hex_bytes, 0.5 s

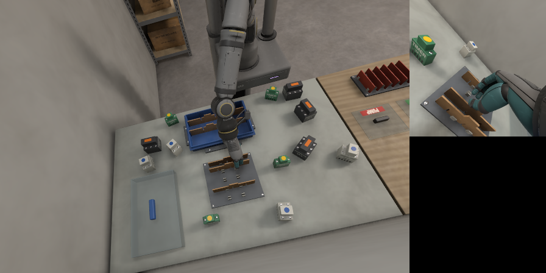R 3 687 261, -1 100 0, 19 0 -98, 10, tips 13 30 103, 18 51 104, 4 52 105. Base. Camera 773, -15 87 46, 99 17 0

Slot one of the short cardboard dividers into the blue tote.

8107F58DE800800800F897FF8508037FF7AC8068007B47F4800800800
